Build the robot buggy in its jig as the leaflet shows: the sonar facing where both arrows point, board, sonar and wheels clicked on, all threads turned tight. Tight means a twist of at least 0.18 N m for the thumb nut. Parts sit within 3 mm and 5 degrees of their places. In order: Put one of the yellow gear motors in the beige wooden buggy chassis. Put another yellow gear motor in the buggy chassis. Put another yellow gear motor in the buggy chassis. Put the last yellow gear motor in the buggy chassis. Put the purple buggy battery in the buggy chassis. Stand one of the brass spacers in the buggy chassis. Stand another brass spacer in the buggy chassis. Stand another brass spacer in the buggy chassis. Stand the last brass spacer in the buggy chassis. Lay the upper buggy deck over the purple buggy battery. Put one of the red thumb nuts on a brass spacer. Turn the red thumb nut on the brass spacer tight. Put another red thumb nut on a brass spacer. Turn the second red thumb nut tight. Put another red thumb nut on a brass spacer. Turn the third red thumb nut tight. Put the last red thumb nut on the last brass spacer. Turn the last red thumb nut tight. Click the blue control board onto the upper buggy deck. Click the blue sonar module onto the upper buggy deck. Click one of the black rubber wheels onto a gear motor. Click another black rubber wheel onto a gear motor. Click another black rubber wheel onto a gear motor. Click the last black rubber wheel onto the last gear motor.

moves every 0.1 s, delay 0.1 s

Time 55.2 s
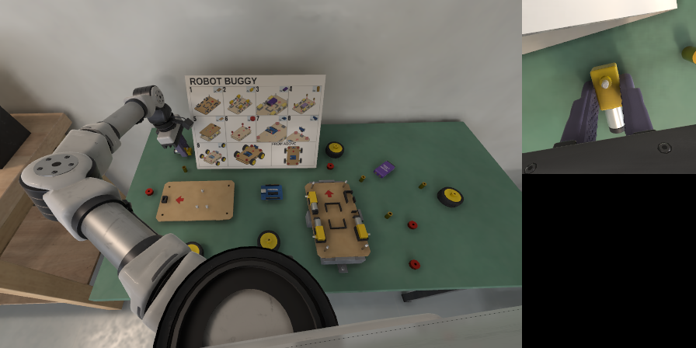C554 R430656386520598499496500400021e420578299 E493554

R495464500
R494463501
R494462501
R494464500500501500500
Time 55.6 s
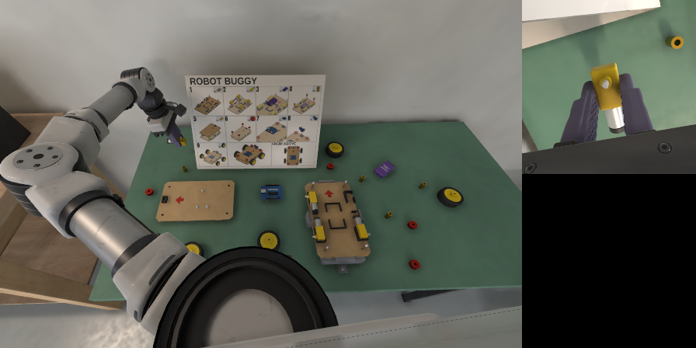C554 R428643386520598499496500400021e420571298 E493554

R493466498500503501500
R492475495501510501500
R491485491501519502500
R489497487502529503500
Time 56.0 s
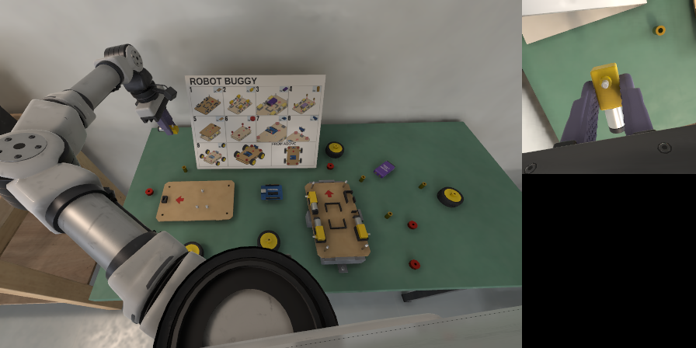C554 R425629385519598499491501400021e420564296 E493554

R486504483502538504500
R484509480501544504500
R484513479500547504500
R484517479499548503500
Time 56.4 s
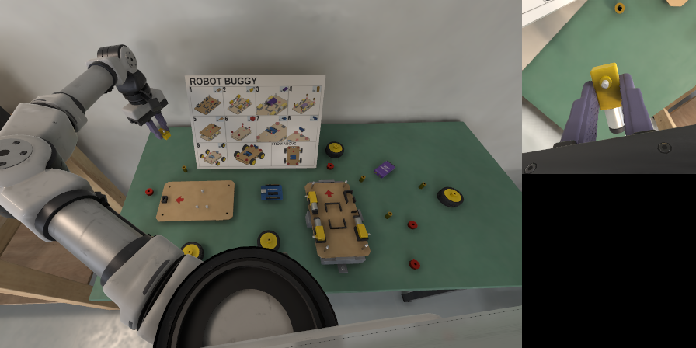C554 R420630379512599494445502416021e418564293 E493554

R484520479498548502500
R484522478497548501500
R483524478496548501500
R484524480496546500500
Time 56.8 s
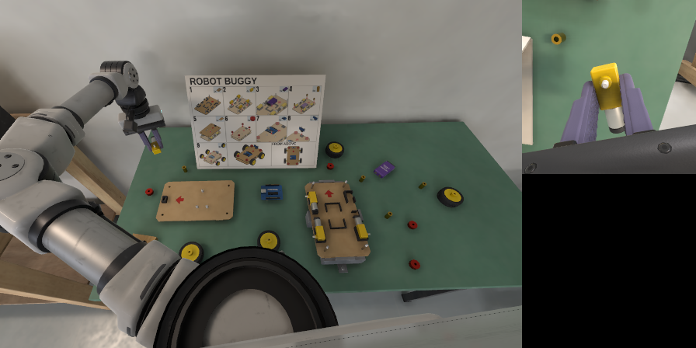C554 R413637371503599487405499467021e415567289 E493554

R486523483495540499500
R490519486496531499500
R493513491497521499500
R496509495498512500500
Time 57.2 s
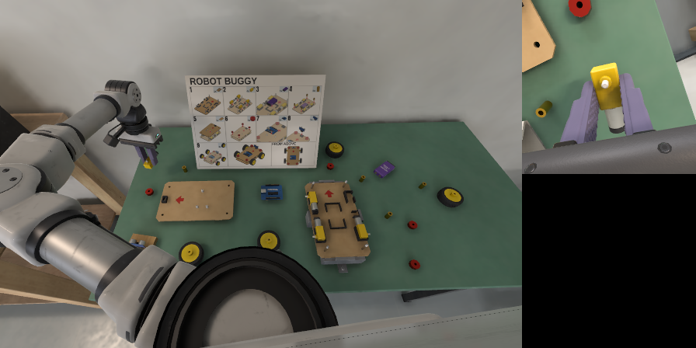C554 R408647363495598482403499522021e414570286 E493554

R498507498499505500500
R500509500
R500513500
R500517500
